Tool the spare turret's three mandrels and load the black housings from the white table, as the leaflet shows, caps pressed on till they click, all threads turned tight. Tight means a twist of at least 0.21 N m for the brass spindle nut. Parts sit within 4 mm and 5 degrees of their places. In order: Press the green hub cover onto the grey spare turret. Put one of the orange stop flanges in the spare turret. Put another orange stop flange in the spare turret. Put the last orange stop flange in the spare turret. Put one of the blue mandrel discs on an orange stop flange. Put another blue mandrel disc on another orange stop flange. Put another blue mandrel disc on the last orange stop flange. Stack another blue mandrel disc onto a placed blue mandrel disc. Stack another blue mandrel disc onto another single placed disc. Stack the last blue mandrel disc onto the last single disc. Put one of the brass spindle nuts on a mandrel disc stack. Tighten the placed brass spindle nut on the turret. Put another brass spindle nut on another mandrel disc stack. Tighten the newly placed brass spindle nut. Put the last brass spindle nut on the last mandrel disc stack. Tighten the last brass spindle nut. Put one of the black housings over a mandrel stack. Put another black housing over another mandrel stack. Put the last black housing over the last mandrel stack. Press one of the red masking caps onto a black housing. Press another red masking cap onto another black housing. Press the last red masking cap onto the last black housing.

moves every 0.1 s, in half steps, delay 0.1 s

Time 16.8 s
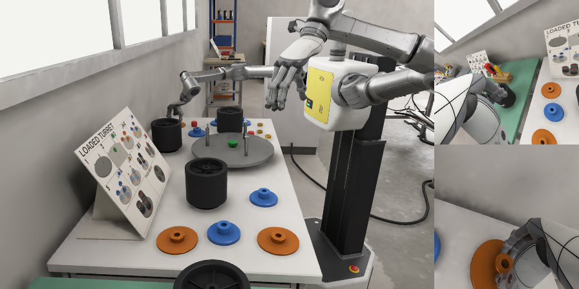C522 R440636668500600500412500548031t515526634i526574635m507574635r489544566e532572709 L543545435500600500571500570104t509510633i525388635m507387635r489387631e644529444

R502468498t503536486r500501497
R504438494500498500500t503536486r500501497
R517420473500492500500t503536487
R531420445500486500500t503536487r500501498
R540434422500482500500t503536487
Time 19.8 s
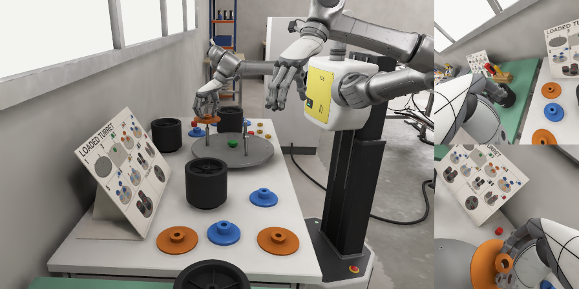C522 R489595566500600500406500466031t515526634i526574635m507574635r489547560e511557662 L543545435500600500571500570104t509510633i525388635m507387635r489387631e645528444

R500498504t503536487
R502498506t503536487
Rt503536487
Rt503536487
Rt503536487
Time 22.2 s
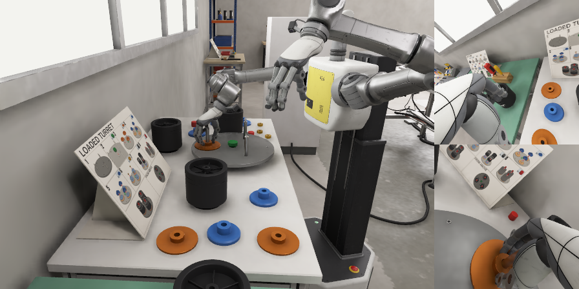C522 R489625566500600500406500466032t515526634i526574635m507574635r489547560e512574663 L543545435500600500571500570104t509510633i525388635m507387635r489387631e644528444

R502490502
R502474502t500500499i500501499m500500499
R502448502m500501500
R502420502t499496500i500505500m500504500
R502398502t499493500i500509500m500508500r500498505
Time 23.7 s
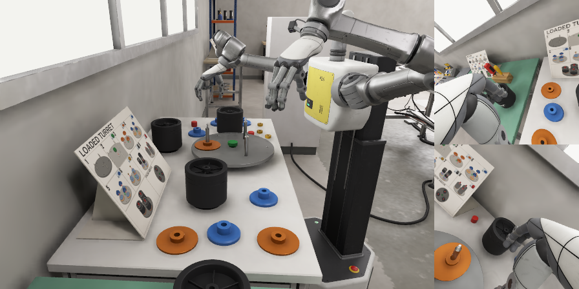C522 R493581597500600499401499489072t511507634i526595635m507594635r489543571e519548688 L543545435500600500571500570104t509510633i525388635m507387635r489387631e644529444

R516494617502528498500
R516494619502526498500
R514494617502526500500
R514496619502526500500
R516494617502526498500
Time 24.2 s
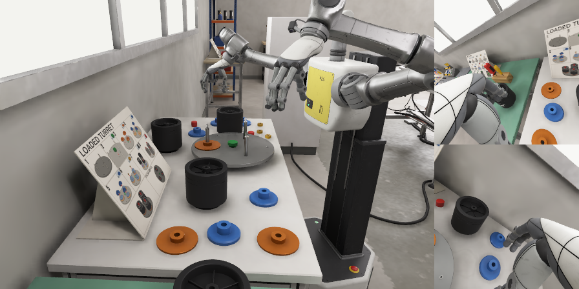C522 R497580626500600499401500513072t511507634i526595635m507594635r489543571e535545711 L543545435500600500571500570104t509510633i525388635m507387635r489387631e644529444

R516494617502526498500
R516494617500528500500
R516494617500526500500
R516494617502526500500
R516492615502526498500
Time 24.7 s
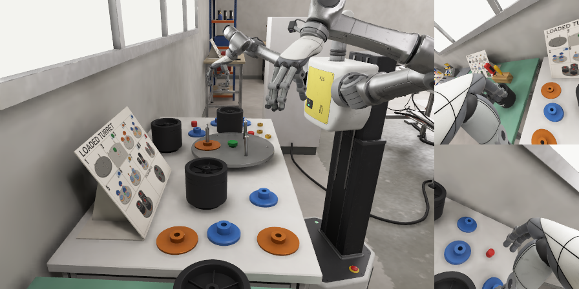C522 R501578657500600499407500536072t511507634i526595635m507594635r489543571e561538730 L543545435500600500571500570104t509510633i525388635m507387635r489387631e644529444

R514492615502526500500
R514492615500526500500
R517494613500526500500
R517498613502526500500
R514510591502522500500
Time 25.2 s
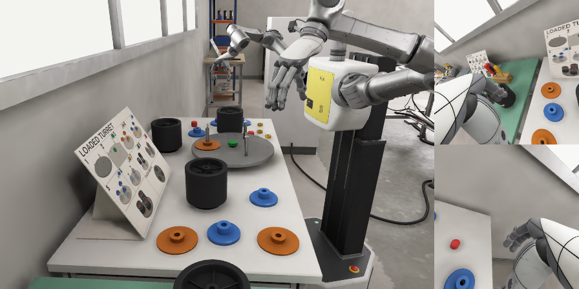C522 R505577687500600499418500557072t511507634i526595635m507594635r489543571e589527736 L543545435500600500571500570104t509510633i525388635m507387635r489387631e644529444

R509528553
R505534522500506500500
hold
hold
R502498500
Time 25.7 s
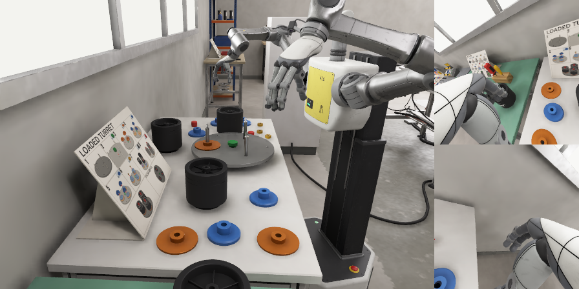C522 R506583697500600500423501564072t511507634i526595635m507594635r489543571e594525736 L543545435500600500571500570104t509510633i525388635m507387635r489387631e644529444

hold
hold
hold
R502498498
hold
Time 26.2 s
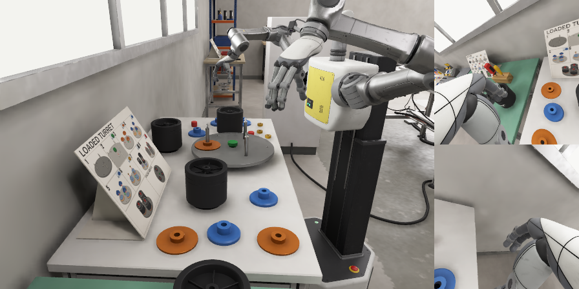C522 R506583697500600500423500564072t511507634i526595635m507594635r489543571e594525736 L543545435500600500571500570104t509510633i525388635m507387635r489387631e644529444

hold
hold
B498502498
B491509491
R504498500 B481519482
B471528473
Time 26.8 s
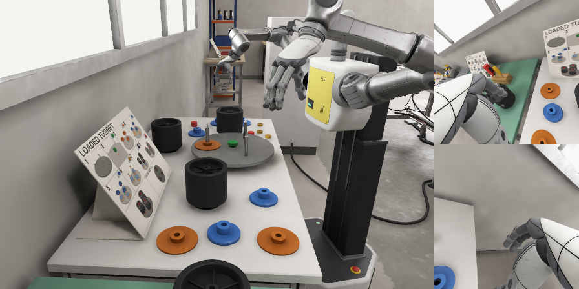C522 R512584698501600499425501566072t511507634i526595635m507594635r489543571e602525734 L542545436501600500573500568104t509510633i525388635m507387635r489387631e645529441

B464536465
B459542460
B456545457
B456545457
B459542459
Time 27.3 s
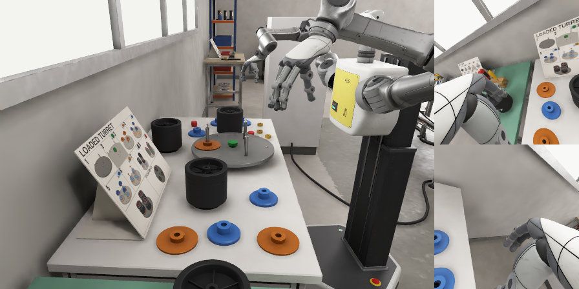C522 R553582696500600500435500576072t511507634i526595635m507594635r489543571e646525721 L546545433500600500582500557104t509510633i525388635m507387635r489387631e647529424

B464537465
B471529472
B480520480
B490509490
R496504508500500500500
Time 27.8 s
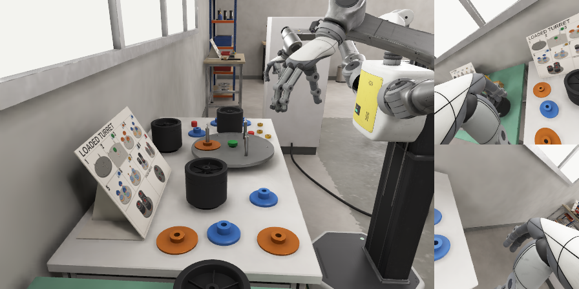C522 R579582692500600500442500581072t511507634i526595635m507594635r489543571e672525709 L548545430500600500587500550104t509510633i525388635m507387635r489387631e646529414

hold
hold
R506496496
hold
hold
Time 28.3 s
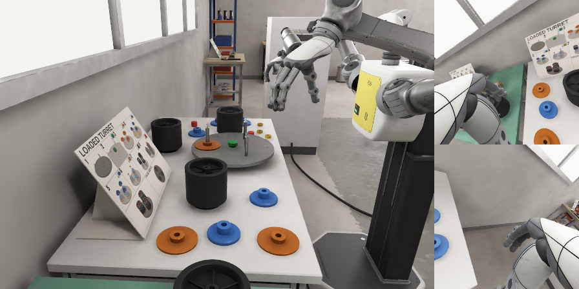C522 R578582693500600500442500581072t511507634i526595635m507594635r489543571e673525709 L547545431500600500587500550104t509510633i525388635m507387635r489387631e647529414

hold
hold
hold
Lr500505501
Lr499529498
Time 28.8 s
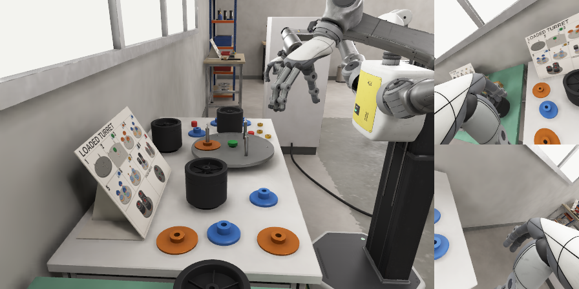C522 R578583693500600500442500581072t511507634i526595635m507594635r489543571e673525709 L547545431500600500587500550104t509510633i525388635m507387635r489388632e647529414

Li501500500r499563474
Lr501560447
Lr505531448
Lr502507471
Lr500502491
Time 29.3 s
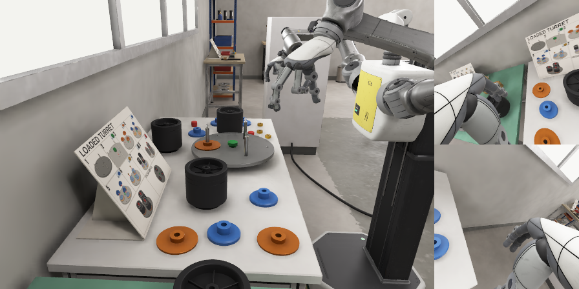C522 R578583693500600500442500581072t511507634i526595635m507594635r489543571e672525709 L547545431500600500587500550104t509510633i526388635m507387635r489456576e647529414

Lr500500495
L496506498t501495501i500503501m500503500
L476524497500502500500t501492501i500507501m500506500
L452544494500506500500t502490500i500510500m500509500
L432562493500508500500t502490500i500510499m500510500
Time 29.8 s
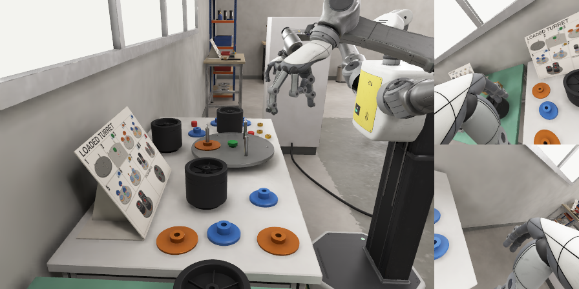C522 R578583693500600500442500581072t511507634i526595635m507594635r489543571e672525709 L542550431500600500588500548091t510502634i526396636m506394635r489456571e642532413

L422572490500508500500t501491500i500509499m500511500
L420574490500508502500t501496500i500504500m500505500
R504498500 L422576490500508502500t500497500i500503500m500505500
L422574492500508502500t500495500i500503500m500502500
L420574492498508502500t500501500i500501500m500501500
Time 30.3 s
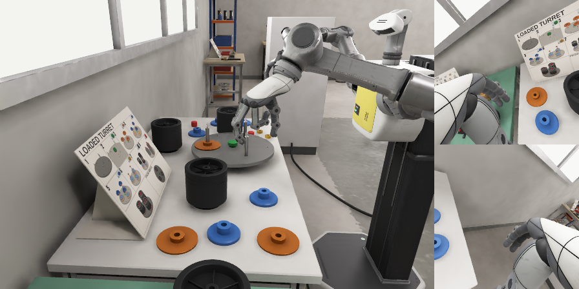C522 R578582693500600500442500581072t511507634i526595635m507594635r489543571e673525709 L521569428501600501591499542072t512493634i526405635m506405635r489456571e626546414

L418576492498508502500t500501500i500501500m500501500
L420576492498506502500t500501500
L420574492500506504500
L420574490500508504500e439548529
L420574490498508502500e436542537
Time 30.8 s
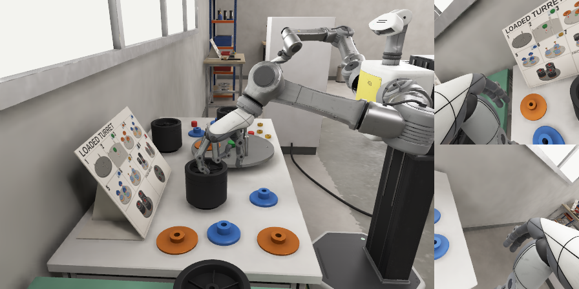C522 R578582693500600500442500581072t511507634i526595635m507594635r489543571e673525709 L499589426501600501594499535071t511493634i526406635m506405635r489456571e609560420

L420574490498508502500e434542543
L420574492498508504500e430546549
L420572492498508504500
L426574492498506504500
L440574493498506504500
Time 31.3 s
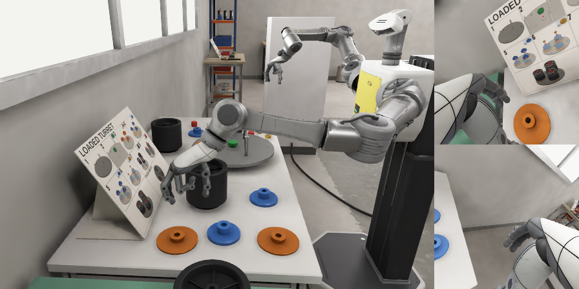C522 R578583693500600500442500581072t511507634i526595635m507594635r489543571e673525709 L478609424501600501596499528071t511493634i526406635m506405635r489456571e591570433

L466562496
L486544497
L498520498
L502504500500500502500
hold
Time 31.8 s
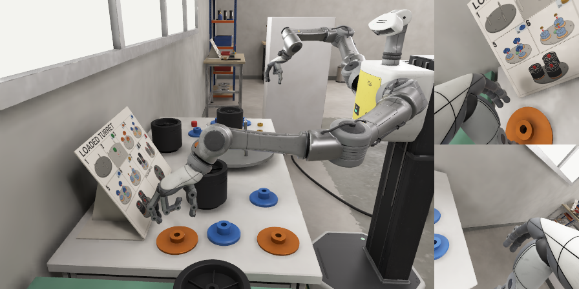C522 R578582693500600500442500581072t511507634i526595635m507594635r489543571e673525709 L473620423500600500596500527071t511493634i526406635m506405635r489456571e586575439

hold
hold
hold
L506496498
hold
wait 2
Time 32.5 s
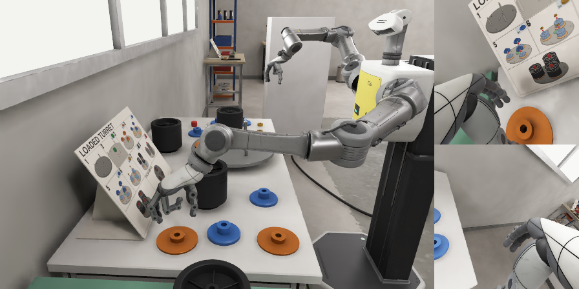C522 R578583693500600500442500581072t511507634i526595635m507594635r489543571e673525709 L474619423500600500596500527071t511493634i526406635m506405635r489456571e587575438

L502518500i500502500m500501500
L500540500t501496500i500505500m500505500
L500558498t501493500i500508500m500508500
L500562498t502490500i500510500m500510500
L504556500t502489500i500511500m500510500
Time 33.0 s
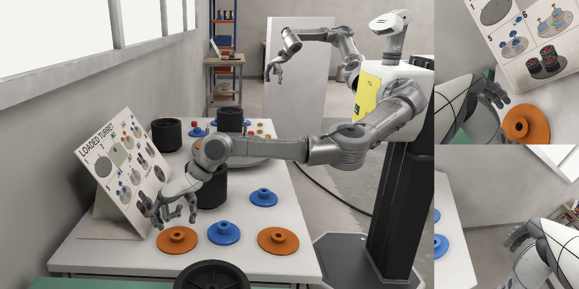C522 R578583693500600500442500581072t511507634i526595635m507594635r489543571e673525709 L473628423500600500596500527060t512488634i526412635m506412635r489456571e586580440

L504538500t502490500i500511500m500511500
L504518500t502490500i500511500m500511500
Lt501491500i500511500m500511500
Lt500498500i500499500m500505500
Lt500494499i499503499m500503499
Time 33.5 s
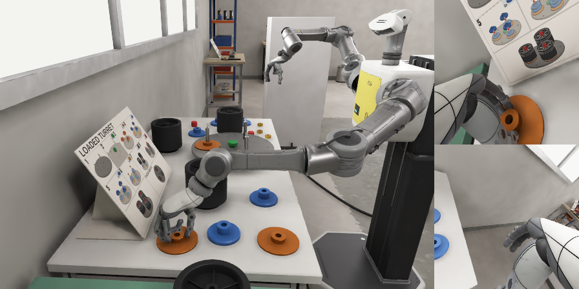C522 R578583693500600500442500581072t511507634i526595635m507594635r489543571e673525709 L473636423500600500596500527034t514477635i526426636m506427636r489456571e586583441

Lt502478494i498510497m500508496r500500497
Lt503467489i498516495m500514493
Lt502474492i498513496m500511495r500500497
Lt502473492i498515496m500514495r500500497
Lt502474492r500500497
L502492500t502473492r500500497
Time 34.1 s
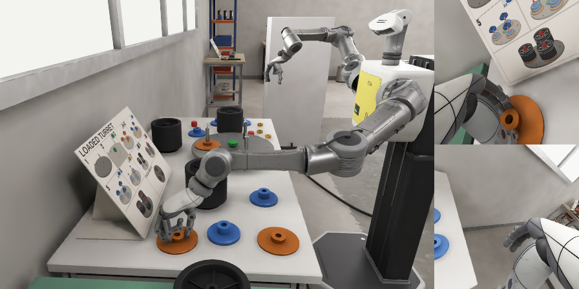C522 R578583693500600500442500581072t511507634i526595635m507594635r489543571e673525709 L473636423500600500596500527032t514474634i526426635m507427635r489456567e586583441

L502470502t502473492r500499497
L502440502t502473492m499513495r500499497
L506410506t503469490i498517495m499515494r500499497
L511394515500502500500t503466488i498519494m499517493e503448484
L517390527500506500500t504463486i497520494m500518493r499499498
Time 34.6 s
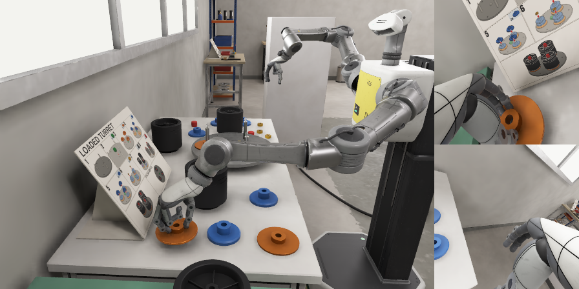C522 R578583693500600500442500581072t511507634i526595635m507594635r489543571e673525709 L474623424500600500596500527032t514474634i526426635m506427635r489455562e587575437

L522396539500508498500t504463486
L527408555500508498500t504463486r500499499
L533420570500510500500t504463486m499518492
L540436582502514500500t504464486i497521493
L546450590502516498500t504464486
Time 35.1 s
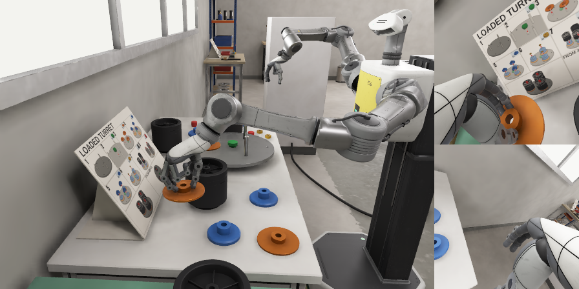C522 R578583693500600500442500581072t511507634i526595635m507594635r489543571e673525709 L480600437499600499598501519031t515474634i526426635m506427635r489454560e593567431

L547466594502516498500t504464486e515486487
L547478598502518498500t504464486e510490490
L547488600502518498500t503464486e508500494
L547492600502518498500t503464486e502500498
L549492600502516498500t503464486
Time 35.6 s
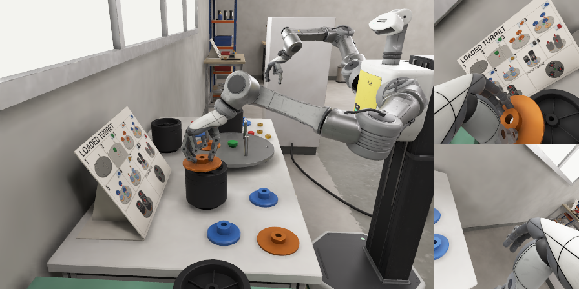C522 R578583693500600500442500581072t511507634i526595635m507594635r489543571e673525709 L492593462499600499600501505031t515474634i527426635m506427635r489454560e597565428

L549490600502516498500t503464486
L549490602502518498500t503464486
L549492602502518498500t503464486
L549492600502518498500t503464486
L549492600502518498500t503464486
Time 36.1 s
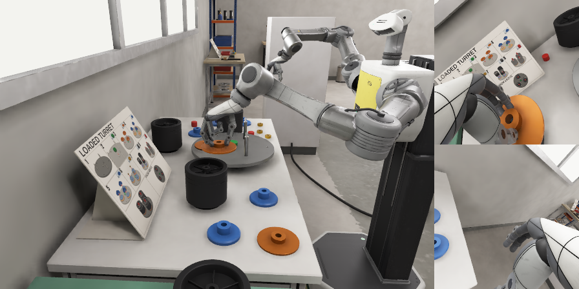C522 R578583693500600500442500581072t511507634i526595635m507594635r489543571e673525709 L504592488500600500599500490031t515474634i527426635m506427635r489454560e594566430

L549492600500518500500t503464486
L549492602500516500500t503464486
L549492602502516498500t503464486
L547492600502518498500t503464486e462502538
L547490598500518498500t503464486e460500542
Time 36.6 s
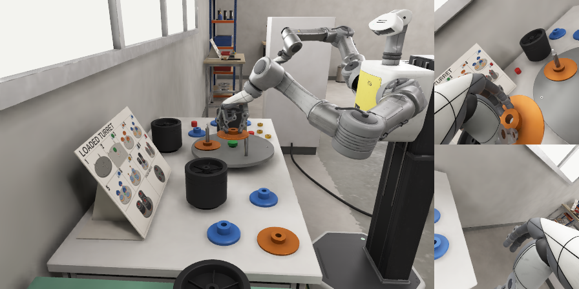C522 R578583693500600500442500581072t511507634i526595635m507594635r489543571e673525709 L517590514500600500597500475031t515474634i527426635m506427635r489454560e586567437

L547492596500516500500t503464486e460500544
L547498596502516500500t503464486
L546504588502516500500t503464487
L531518560502512498500t503464487
L517532527t503464487
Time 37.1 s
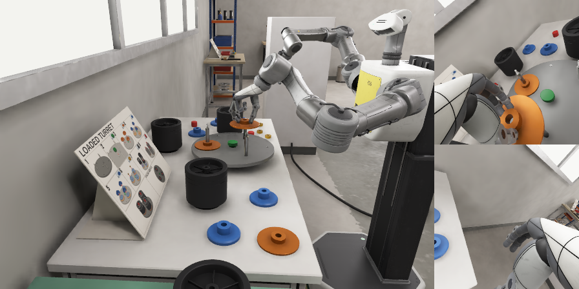C522 R578583694500600500442500581072t511507634i526595635m507594635r489543571e673525709 L528590539500600500592500461031t515474634i527426635m506427635r489454560e577569448

L506524504t503464487
L504508498500500500500t503465487m501517493
Lt503465487
Lt503465487m500517493
L500500498t503465487
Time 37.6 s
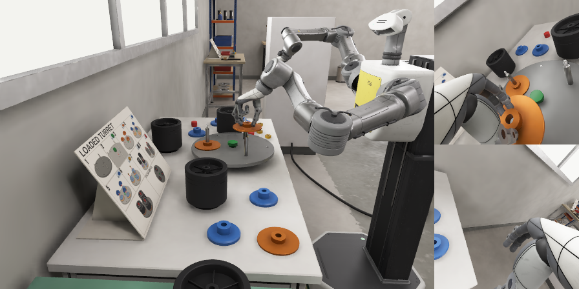C522 R578583693500600500442500581072t511507634i526595635m507594635r489543571e673525709 L529595541500600500592500460031t515474634i527426635m507427635r489454560e577571449

L498512492504500498500t503465487
L497526488506500494500t503465487
L498540490506500496500t503465487
L500550494t503465487
L502564498t503465487
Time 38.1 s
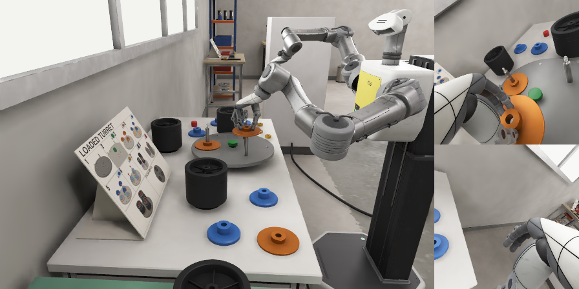C522 R578583693500600500442500581072t511507634i526595635m507594635r489543571e673525709 L528601540503600503592499460031t515474634i527426635m507427635r489454560e580577447

L502574498500500500500t503465487
L502580498t503465487
L502578498t503465487
L502562498t503465487
L502540498t503465487
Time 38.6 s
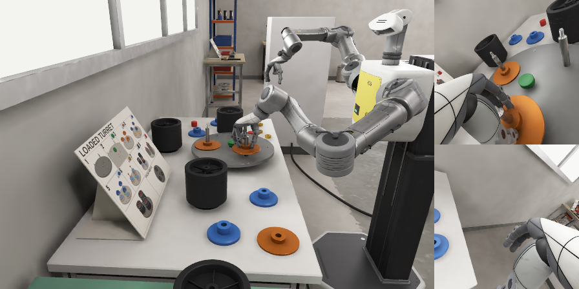C522 R578583694500600500442500581072t511507634i526595635m507594635r489543571e673525709 L529621540503600503592498460031t515474634i527426635m507427635r489454560e583590447

L502518498t503465487
Lt503465487
Lt503464487
Lt504464486i496521493
Lt502472491i497516495m500513495
L502500498t501490498i499506499m500505499
L502496498t500501500i500499500m500499500
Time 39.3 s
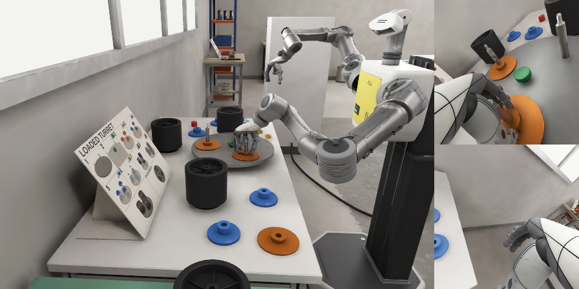C522 R578583694500600500442500581072t511507634i526595635m507594635r489543571e673525709 L528625540502600503592499460032t514475634i527426635m507427635r489454560e584591447

L504494498
L504486498i500499500m500499500
L502462498t500500499i500499500
L502434498t500502500i500497500m500497500e484454499
L502406498t499506500i500494500m500494500r500501503
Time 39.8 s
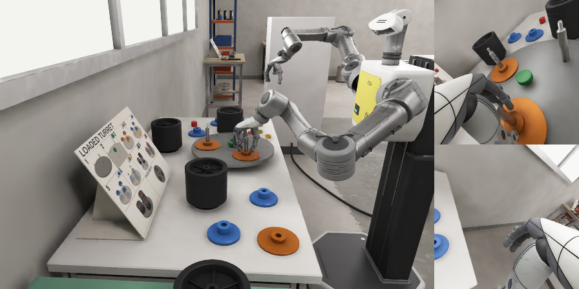C522 R578583693500600500442500581072t511507634i526595635m507594635r489543571e673525709 L529617540503600503592499460036t514477634i527424635m507425635r489454560e582586446

L502390498t499507500i499491500m500491500r500501506
L502384492t499508500i499490500m500489500r500501506
L505388482500504500500t499508500i499490500m500489500r500501506
L508412450500512500500t498509500i499490500m500489500r500501505
L512442416500520500500t499507500r500501504
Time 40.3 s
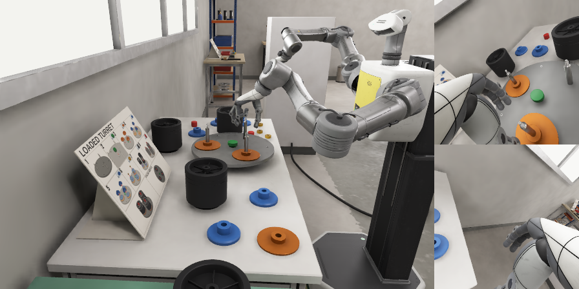C522 R578583694500600500442500581072t511507634i526595635m507594635r489543571e673525709 L529590536502600503590499457064t512489634i526408636m507409635r489456569e581569443

L515480395500524500500r500501502
L515510387500524500500
L516526385500524500500
L515528387500526500500
L515528387500526500500
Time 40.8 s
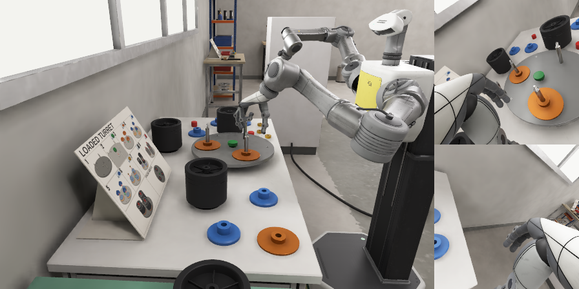C522 R578583693500600500442500581072t511507634i526595635m507594635r489543571e673525709 L533592507502600502578500437072t511493634i525405636m507405635r489457571e604565423

L515528387498526500500
L515528387498526502500
L515526387500524502500
L515526389500524500500e557474479
L515528389498526500500e549474484
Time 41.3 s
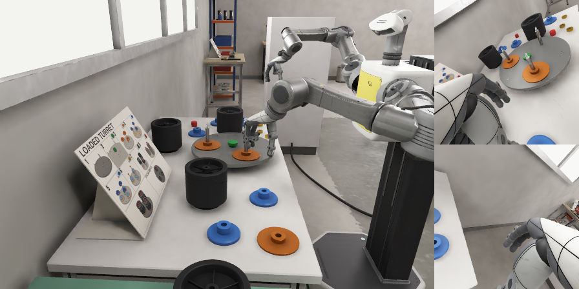C522 R578582693500600500442500581072t511507634i526595635m507594635r489543571e673525709 L536599478501600502562501421072t511493634i525405636m507405635r489457571e625558413

L515528389498526500500e535486490
L515528389498526500500e524496493
L515526389498526500500
L515526387498526500500
L515528389498526500500
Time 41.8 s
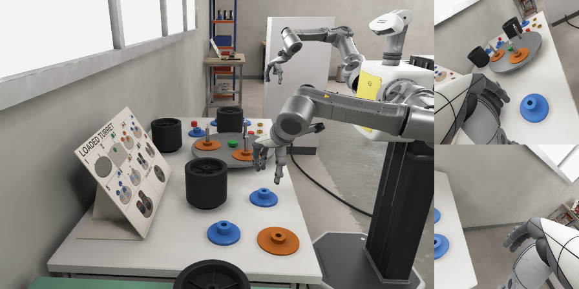C522 R578583693500600500442500581072t511507634i526595635m507594635r489543571e673525709 L539606449500600501541501409072t511493634i525405636m507405635r489457571e633556410

L515530391498526500500
L517534393498526500500
L515536401496524500500
L511544432496516498500
L506546468496508498500
